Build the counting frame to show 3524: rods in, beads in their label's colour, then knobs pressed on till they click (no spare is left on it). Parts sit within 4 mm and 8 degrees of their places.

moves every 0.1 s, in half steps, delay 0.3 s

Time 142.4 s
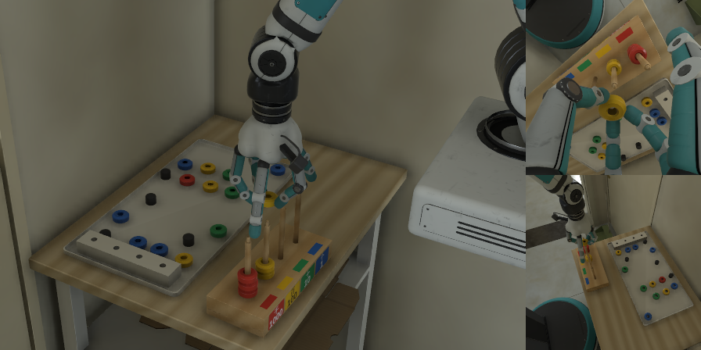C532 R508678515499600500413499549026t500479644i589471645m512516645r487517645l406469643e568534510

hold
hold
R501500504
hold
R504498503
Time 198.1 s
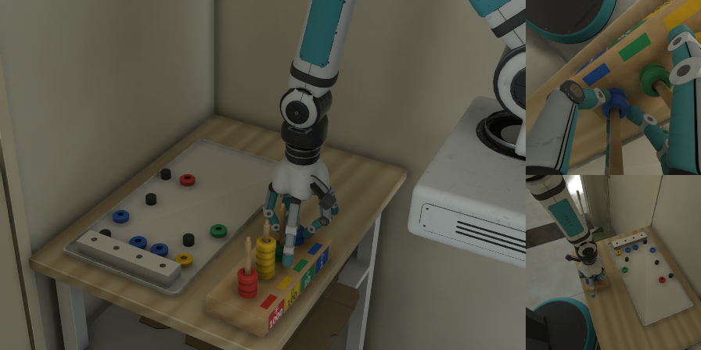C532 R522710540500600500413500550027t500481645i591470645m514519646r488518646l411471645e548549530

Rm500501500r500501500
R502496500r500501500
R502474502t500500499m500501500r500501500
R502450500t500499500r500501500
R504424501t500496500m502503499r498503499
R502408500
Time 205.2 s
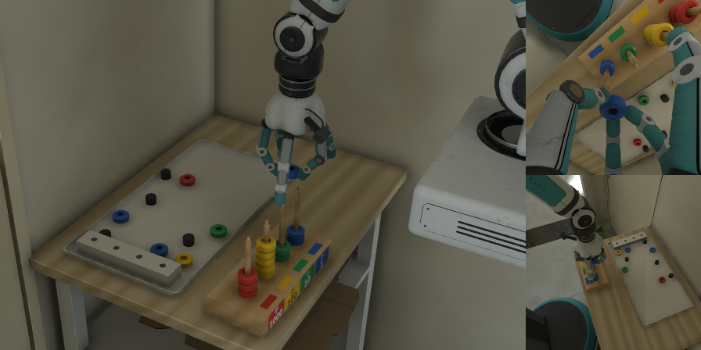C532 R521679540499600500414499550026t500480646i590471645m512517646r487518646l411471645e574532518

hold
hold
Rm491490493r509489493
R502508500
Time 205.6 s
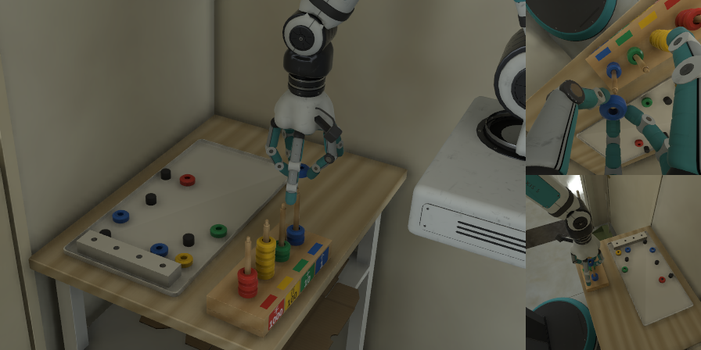C532 R522678540500600500413500550026t500480646i590471645m512517646r487518646l411471645e575532518

R500524500
R498536500
R498538502
R502542500
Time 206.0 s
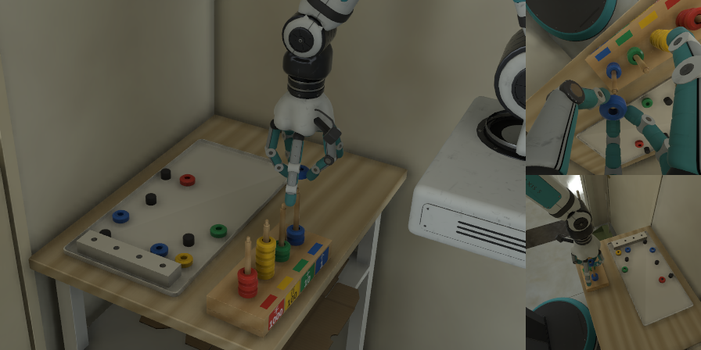C532 R522680539500600500413500550026t500480646i590471645m512517646r487518646l411471645e574532518

R504548501
R504560501
R504570501
R504566499
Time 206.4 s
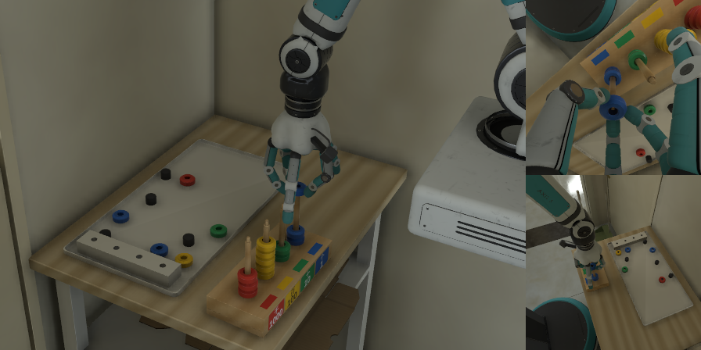C532 R521689539500600500413500550026t500480646i590471645m512517646r487518646l411471645e566536521

R504552501
R504532501
hold
hold
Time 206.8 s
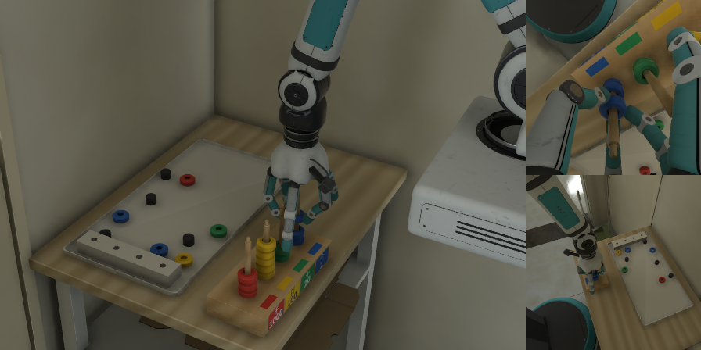C532 R521705539500600500413500550026t500480646i590471645m512517646r487518646l411471645e552546527

hold
hold
R502500500t500507497m496495497r505495497
Rt500499500m500499500r500499500
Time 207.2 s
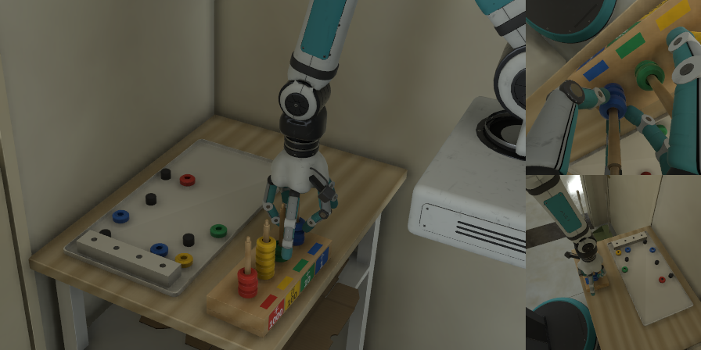C532 R522706539500600500413500550026t500480646i590471645m512517646r487518646l411471645e550547528

R502500500m500501500r500501500
R502496500m500501500r500501500
R504476501t500500499r500501499
R504452501m500501499r499501499
R500426502500502502500t500496500m502503500r497503500
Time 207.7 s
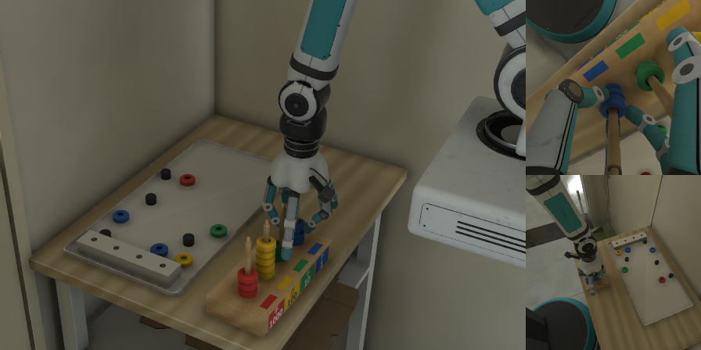C532 R521707539500600500413500550029t500478646i590471645m513518646r486519646l411471645e550547528

R492412501500506500500t500496500m503504500
R473416502500510500500t500496500i505498497m502502500r499502500l494498497
R451430501500512500500i514495492m501501500r500501500l485495492
R425452503498514500500t500498500i516495490m501501500l484495491
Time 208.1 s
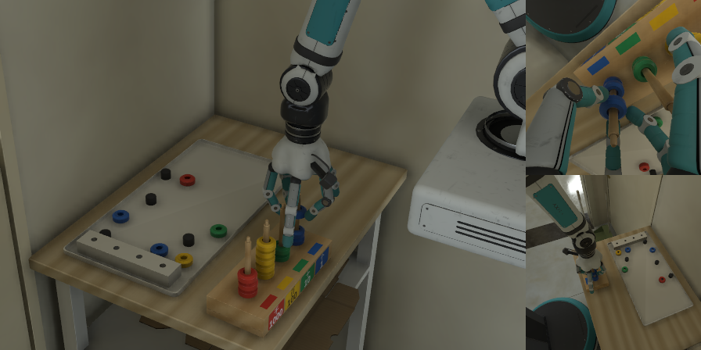C532 R521697539499600500413500550032t500477646i590471645m514520646r485520646l411471645e558541525

R407474502498514500500t500499501i515495490l485495489
R401498501500514500500t500499501i510497492m501501501l491497492
R401512501500514500500i507498494l493498494
R405524502500514500500
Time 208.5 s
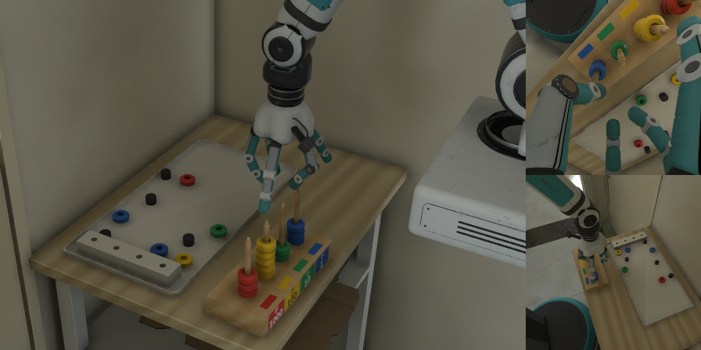C532 R508682539500600500419500559039t500472646i603466637m516522646r484522646l396466637e563537520

R407534502500514502500r500501501
R411544500500514502500l497499497
R417550501500514502500
R423560502500514502500
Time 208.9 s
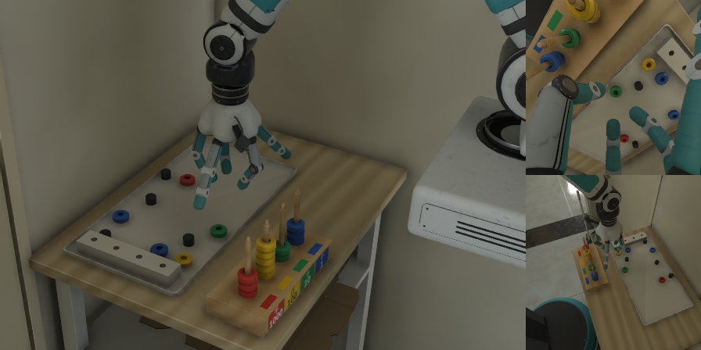C532 R486685540501600500426501567040t500472647i612464630m517523647r484522646l389464631e548547522

R429568501500514502500l498499498
R443574501500514502500
R459574502502512502500
R478564501502510502500l500500499
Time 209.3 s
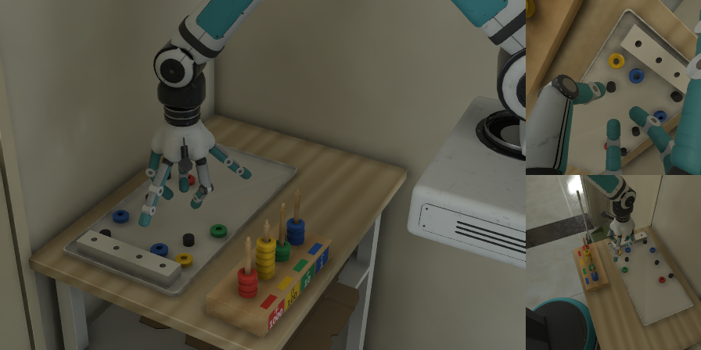C532 R468698540501600500433501574041t500472647i612464630m517523647r484523647l389464631e533562524

R490548500500508502500
R498524500
R502506500
R504498501l500500501
